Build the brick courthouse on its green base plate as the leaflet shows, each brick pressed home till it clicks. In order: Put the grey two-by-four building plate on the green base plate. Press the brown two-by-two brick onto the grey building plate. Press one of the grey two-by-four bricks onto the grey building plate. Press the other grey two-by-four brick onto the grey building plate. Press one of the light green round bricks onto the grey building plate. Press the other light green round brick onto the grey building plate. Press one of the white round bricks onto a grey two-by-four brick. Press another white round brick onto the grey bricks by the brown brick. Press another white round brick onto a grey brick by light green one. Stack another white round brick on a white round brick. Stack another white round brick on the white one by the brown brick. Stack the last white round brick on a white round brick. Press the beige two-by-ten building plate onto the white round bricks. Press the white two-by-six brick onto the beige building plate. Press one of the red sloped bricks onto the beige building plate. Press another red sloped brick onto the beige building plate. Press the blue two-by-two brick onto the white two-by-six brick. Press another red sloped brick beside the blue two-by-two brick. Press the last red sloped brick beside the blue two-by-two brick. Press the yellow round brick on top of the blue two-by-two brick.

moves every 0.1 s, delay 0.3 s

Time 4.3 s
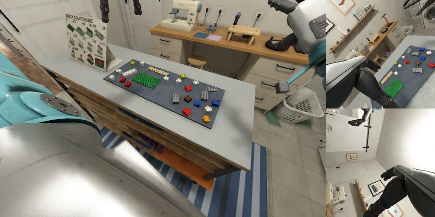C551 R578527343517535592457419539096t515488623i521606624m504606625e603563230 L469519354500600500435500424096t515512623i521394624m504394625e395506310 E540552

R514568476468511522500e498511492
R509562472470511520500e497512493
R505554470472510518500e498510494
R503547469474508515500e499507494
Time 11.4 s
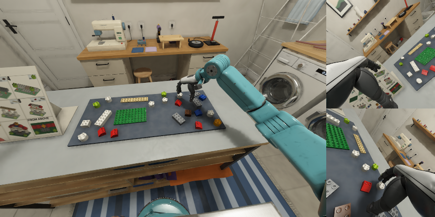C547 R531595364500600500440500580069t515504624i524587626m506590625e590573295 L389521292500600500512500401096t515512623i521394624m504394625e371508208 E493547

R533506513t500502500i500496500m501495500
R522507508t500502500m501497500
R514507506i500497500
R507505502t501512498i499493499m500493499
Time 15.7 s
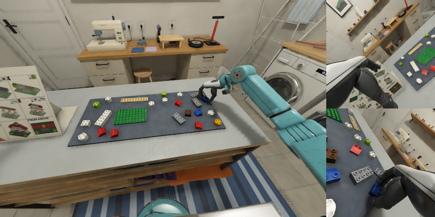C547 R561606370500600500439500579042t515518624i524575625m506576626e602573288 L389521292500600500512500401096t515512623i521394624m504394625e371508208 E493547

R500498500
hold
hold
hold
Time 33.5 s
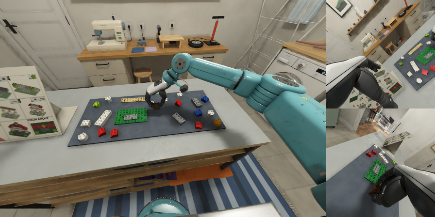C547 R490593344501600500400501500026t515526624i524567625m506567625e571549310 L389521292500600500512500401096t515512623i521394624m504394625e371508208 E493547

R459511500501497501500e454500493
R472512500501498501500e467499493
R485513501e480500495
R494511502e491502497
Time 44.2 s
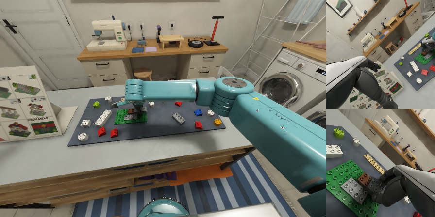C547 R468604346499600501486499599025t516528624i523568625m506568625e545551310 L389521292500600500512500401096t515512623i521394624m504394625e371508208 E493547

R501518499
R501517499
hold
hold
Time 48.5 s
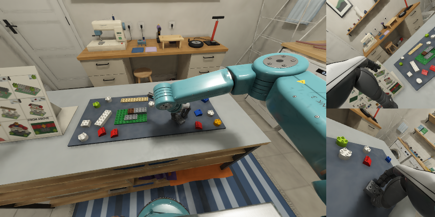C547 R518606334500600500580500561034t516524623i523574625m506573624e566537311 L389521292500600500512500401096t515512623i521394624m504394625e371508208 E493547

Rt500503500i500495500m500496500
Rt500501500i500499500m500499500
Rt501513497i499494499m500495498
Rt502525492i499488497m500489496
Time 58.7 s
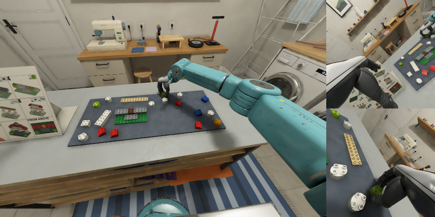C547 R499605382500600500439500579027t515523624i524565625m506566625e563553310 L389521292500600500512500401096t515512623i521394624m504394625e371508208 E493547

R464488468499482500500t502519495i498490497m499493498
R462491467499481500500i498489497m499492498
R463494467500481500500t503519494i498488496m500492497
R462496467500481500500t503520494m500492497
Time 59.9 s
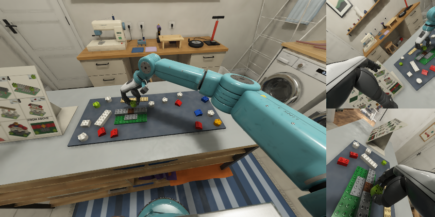C547 R461594348500600500403501524024t515526624i525564626m506566625e546549310 L389521292500600500512500401096t515512623i521394624m504394625e371508208 E493547

R480515482500490501500t504526491i497485495m499489495
R489516490500495500500
R496515496500498500500
R500509500
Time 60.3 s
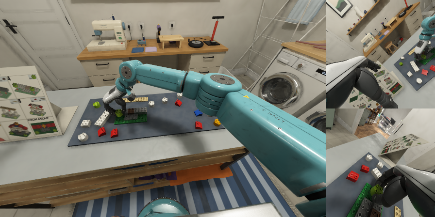C547 R445597334500600499400500496023t515526624i525564626m506566625e532547307 L389521292500600500512500401096t515512623i521394624m504394625e371508208 E493547

R500504500
hold
hold
hold
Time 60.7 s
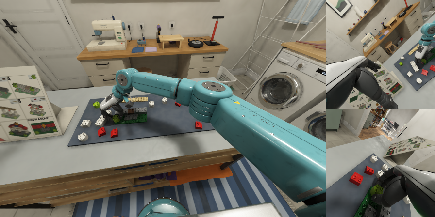C547 R442602331500600499400500491023t515527624i525564626m506565625e529551305 L389521292500600500512500401096t515512623i521394624m504394625e371508208 E493547

R500502500501501500500
R500505500501502500500
R501505500500502500500
R501503500
R502501500
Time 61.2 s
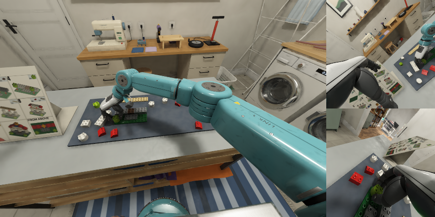C547 R442603331500600500400500491023t515527624i525564626m506565625e529551305 L389521292500600500512500401096t515512623i521394624m504394625e371508208 E493547

R502501501
R500501501
R499501501
R499502500
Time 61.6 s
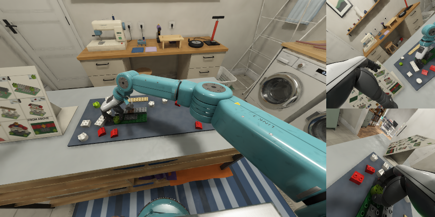C547 R442604331500600500400500493023t515527624i525564626m505565624e530552305 L389521292500600500512500401096t515512623i521394624m504394625e371508208 E493547

R500504500
R501509500
R501513500
R501512501
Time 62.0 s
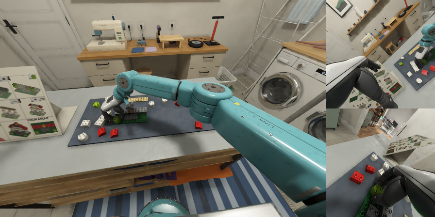C547 R442604331500600500400500493023t515527624i525564626m505565624e529552305 L389521292500600500512500401096t515512623i521394624m504394625e371508208 E493547

R501510500t504526492m501491497
Rt503526492i497486496m500490497
hold
hold
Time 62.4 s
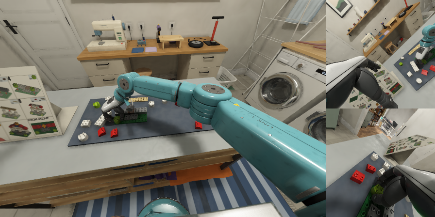C547 R442606331499600500400499493023t515526624i525564625m505565624e529553305 L389521292500600500512500401096t515512623i521394624m504394625e371508209 E493547

hold
Li501500500
Li502500500m501500500
Li502500500m502500500
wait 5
R501510502496500499500 L502512514500502500500t500495501i501509501m500506500
R501510502494500499500 L505525527500505500500t500490501i501514501m500511500
R501510501502500499500 L507536536500506500500t500489501i500514500m500512500
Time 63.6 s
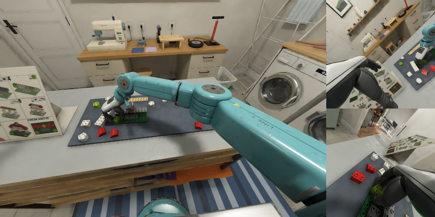C547 R442605331499600500400499493023t515526624i524564626m506565624e530553305 L389521292500600500512500401096t515512623i523394624m506394625e371508209 E493547

R501509498511500499500 L508541538500507500500t500487500i500511500m500512500
R501506499507500500500 L509543539500507500500t500488500i500512500m500512500
R501502501498500500500t502520494i498490497m500492497 L509545539501507500500t500488500i500512500m500512500
R500501502495500500500t501507499i499496499m500497499e495498498 L508545538501507499500t500488500i500505500m500512500
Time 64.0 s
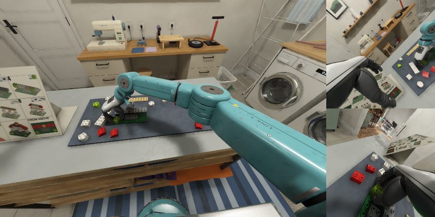C547 R442605331499600500400500493023t515526624i525564626m506565624e529553305 L391532303500600500505500400079t515502624i524409625m506405625e370508213 E493547

R500501501t500499500i500501500m500500499 L508545537501507499500t500496500i500504500m500505500
Rt500499500m500501500 L509545537501507500500t500497500m500504500
R501499500t500498500i500502500m500502500 L509546537501507500500t500501500i500501500m500501500
R502491500t500498500i500502500m500502500 L509545537501506500500t500491499i500504500m500506499
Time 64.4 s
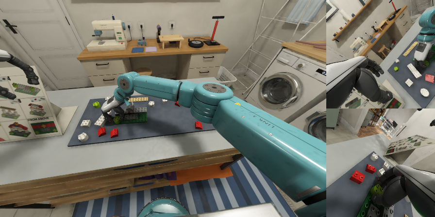C547 R442605331499600500400499493025t515525624i525564626m506565625e530552305 L395550318500600499495499400052t515487624i524421625m506420625e371505224 E493547

R505482499t500495500i500507500m500505500 L509545536501506500500t500499500i500501500m501501500
R517477496500501500500t500494500i499510499m500508500 L509545536501507500500t500494499i500504499m500503499
R531478493t500496500i499507499m501506500 L509545536501507499500t500501500i500499500m500498500
R543480490500502500500 L509545537501507499500t500501500
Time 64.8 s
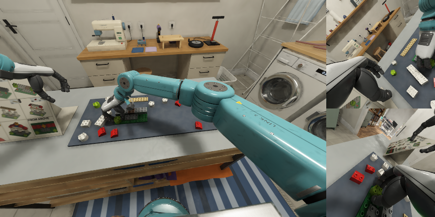C547 R443603331499600500400499493030t515523624i525567626m506568625e531551305 L399569333500600499486499401044t515483624i524424625m506424625e374505240 E493547

R550484488499503500500e557487510 L509543536502506500500
R553487487499503499500 L507536531502505500500
R554490487499502499500t501500500 L506528525501504500500
R554491486499502499500 L504521518501503500500
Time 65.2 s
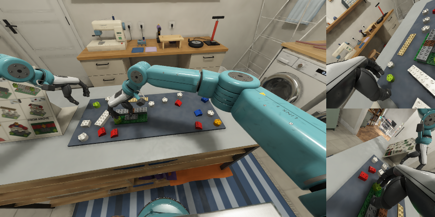C547 R456594328499600501400499496042t514518624i524575625m506575625e546547310 L402588348500600499476499403044t515483624i524424625m506423625e379512259 E493547

R555492487499503500500 L503515511501502500500
R555493487499503500500e556494486 L501508505
R555495487499503499500 L500503502
R555496487
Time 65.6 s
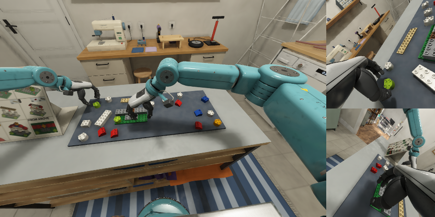C547 R476590323500600501400500499042t515518624i524575625m507575625e570543310 L404598357500600499471499404045t515483624i524423625m506423625e383522270 E493547

R553498488499502499500
R545502489499502499500
R534506492499502499500
R518505496
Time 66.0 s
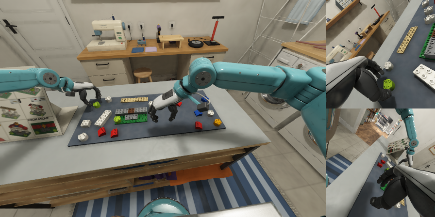C547 R499587318500600501400500503042t515518624i524575625m507575625e593541303 L404600359500600500470500405045t515483624i524423625m506423625e384524271 E493547

R506502499
R501500500
R500500500500500500500
hold
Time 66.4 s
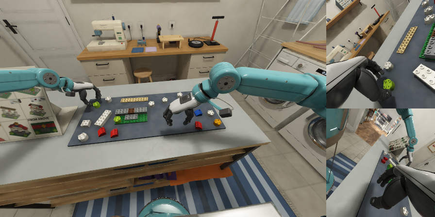C547 R513589314500600500400500506042t515518624i524575625m507575625e606542295 L404600359500600500470500405045t515483624i524423625m506423625e384524271 E493547

hold
L500505500
L500510500t500497500i500503500m500502500
L500513500499501501500t500495500i500505500m500504500
L500513500i500505500
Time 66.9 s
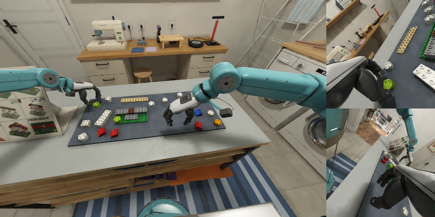C547 R513589314500600500400500506042t515518624i524575625m507575625e606542294 L404600359500600500470500405045t515483624i524423625m506423625e384524271 E493547

L500510500500500500500t500496500i500505500m500504500
L499506500t500497500i500505500m500504500
Lt500497500i500505500m500504500
L500500500t500497500i500505500m500504500
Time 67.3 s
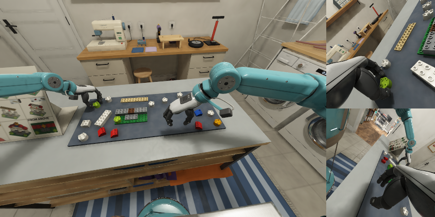C547 R513589314500600500400500506042t515518624i524575625m507575625e606542294 L405605358499600499469499405037t515479624i524428625m506426625e384526273 E493547

Lt500497500i500505500m500504500
Lt500496500i500505500m500504500
Lt500501500i500500499m500504500
L501495499i500499499m500504500
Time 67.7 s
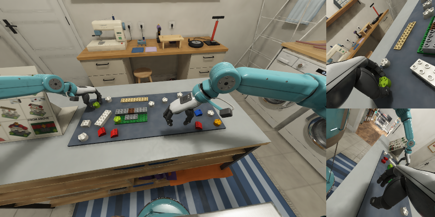C547 R513589314500600500400500506042t515518624i524575625m507575625e606542294 L404606358500600500470499405029t515476624i524434626m506431625e384527273 E493547

L503487499500501500500t500494499i499505499m500501500
L512480496500503500500t501483496i499509498m500504498
L525479492500506500500t501482496i499509498
L538481488500509500500t502482495i499510497m500506497
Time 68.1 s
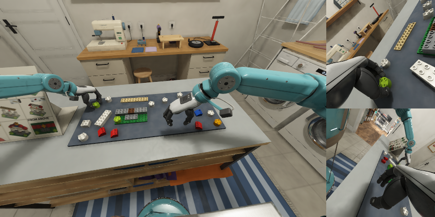C547 R513589314500600500400500506042t515518624i524575625m507575625e606542294 L405606358500600500470499405028t515478624i524434625m506434625e384526272 E493547

L547486484499512500500t502482495i498511497m500507497
L552490482499513500500t502482495m500508497
L554493482500513500500t503479494i497512497m500509497
L554495482500513500500t503477493i498513496m500510496
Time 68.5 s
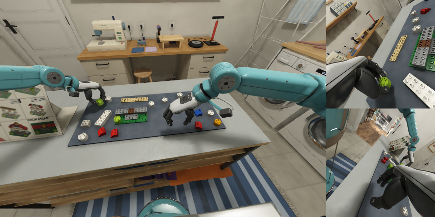C547 R513589314500600500400500506042t515518624i524575625m507575625e606542295 L417597355500600500460500408024t515474624i525436625m506434625e385520271 E493547

L554496482499513499500t503475492i498514495
L554498482499514499500m499510496e513497510
L554500482500514499500e512504512
L554503482500513500500t504475492e507516513
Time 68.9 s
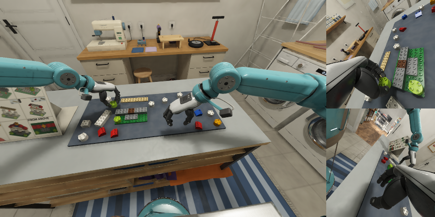C547 R513589314500600500400500506042t515518624i524575625m507575625e606542295 L439594347499600500444499417024t515474624i524436626m507434625e390513273 E493547

Re500499500 L553505482500513500500e504532515
L543509484500511499500e501541514
L524508491500506499500e500528508
hold
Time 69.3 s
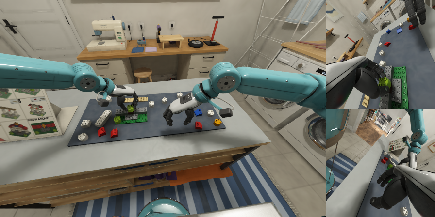C547 R513589314500600500400500506042t515518624i524575625m507575625e606542295 L462594339499600500429499430023t515474624i525436625m506435625e395515279 E493547

hold
hold
hold
L500501499500500499500
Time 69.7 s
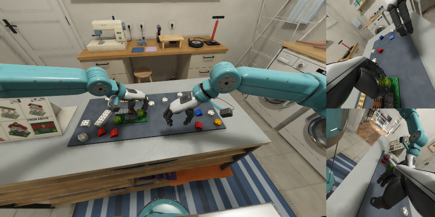C547 R513588314500600500400500506042t515518624i524575625m507575625e606542294 L471596336499600500423499436023t515474624i525436625m506435625e396525282 E493547

L501501499
hold
hold
hold
L500501499
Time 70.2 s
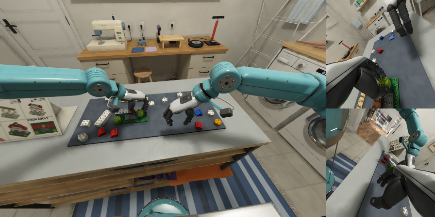C547 R513588314500600500400500506042t515518624i524575625m507575625e606542294 L471596336500600500423500436023t515474624i525436625m506435625e395526282 E493547

hold
Lt505475492i497515495
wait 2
L500501499
hold
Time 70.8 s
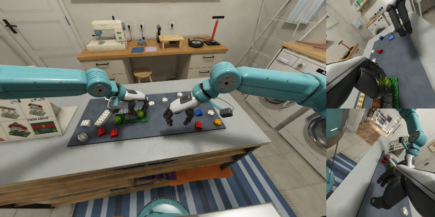C547 R513589314500600500400500506042t515518624i524575625m507575625e606542294 L471597336500600500423500436023t515474624i525436625m506435625e395526282 E493547

hold
L500501500
hold
hold
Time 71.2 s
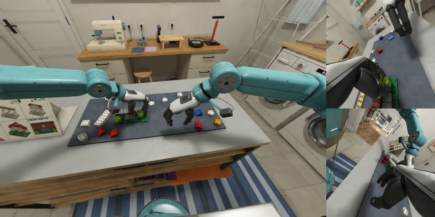C547 R513589314500600500400500506042t515518624i524575625m507575625e606542294 L471597335500600500423500436023t516474624i525436625m506435624e395526282 E493547

hold
L494479501
L490462501
L492466500t502475492m500509497
L497483499499500500500
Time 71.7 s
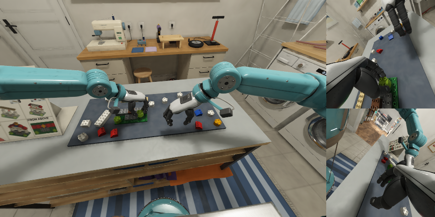C547 R513589314500600500400500506042t515518624i524575625m507575625e606542294 L471597335500600500423500436023t516474624i525436625m506435624e395526282 E493547

hold
L500498501
hold
hold
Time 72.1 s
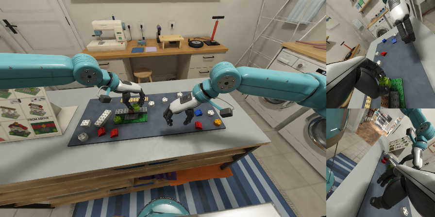C547 R513588314500600500400500506042t515518624i524575625m507575625e606542295 L468585335500600500423500436023t515474624i525436625m506435625e393521279 E493547

hold
L503507500
L507515500499500499500
L510523499
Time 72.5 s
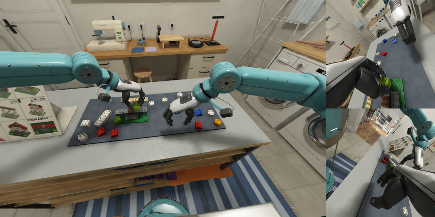C547 R513589314500600500400500506042t515518624i524575625m507575625e606542294 L468585335500600499423500436023t515474624i525436625m506435625e393520279 E493547

L510525499499500499500e506513508
L506518499e503511505
Le501506502
hold
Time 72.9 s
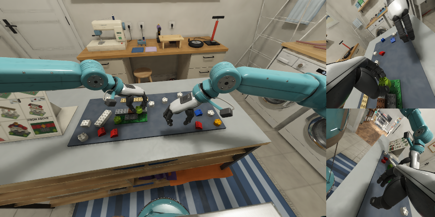C547 R513589314500600500400500506042t515518624i524575625m507575625e606542294 L470590335501600498423500436023t515474624i525436625m506435625e395522281 E493547

L500500499
hold
L500500500
hold
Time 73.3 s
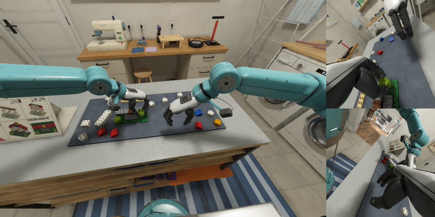C547 R513589314500600500400500506042t515518624i524575625m507575625e606542295 L472595335502600498423500436023t515474624i525436625m506435625e395526282 E493547

hold
L500502500
hold
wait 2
L496477500e497485494
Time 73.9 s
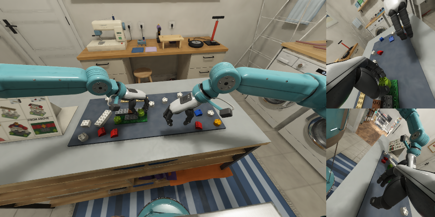C547 R513589314500600500400500506042t515518624i524575625m507575625e606542294 L472595335502600498423500436023t515474624i525436625m506435625e395526282 E493547

L493457500e496472490
L495461500e497476490
L498481500t504475492i497516494
hold
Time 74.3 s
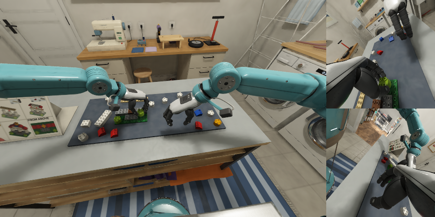C547 R513589314500600500400500506042t515518624i524575625m507575625e606542294 L471593335502600498423500436023t515474624i525436625m506435625e395524281 E493547

hold
hold
hold
L500500500
